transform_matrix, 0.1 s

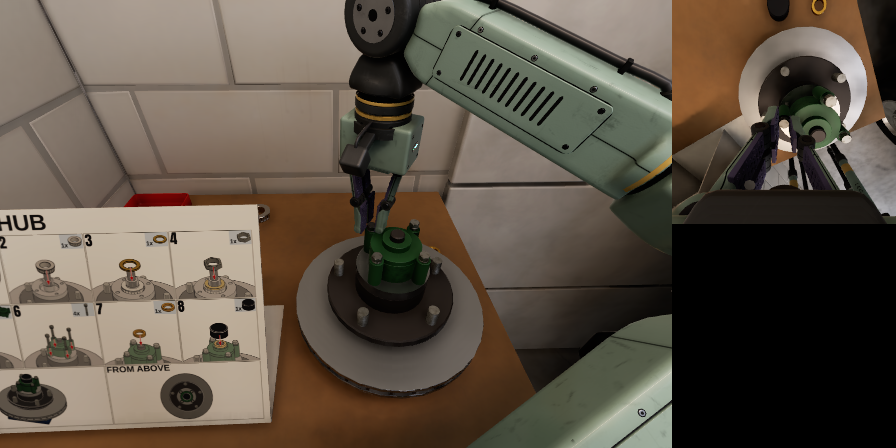R 590 -24 208, 0 0 -100, -42 -91 0, 12. Base. Camera 241 6 489, 76 5 -64, 7 -100 0
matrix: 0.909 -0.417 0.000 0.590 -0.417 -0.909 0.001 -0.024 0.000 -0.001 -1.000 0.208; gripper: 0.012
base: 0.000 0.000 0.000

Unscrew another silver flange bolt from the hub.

matrix: 0.914 -0.405 0.000 0.590 -0.405 -0.914 0.001 -0.024 0.000 -0.001 -1.000 0.208; gripper: 0.006
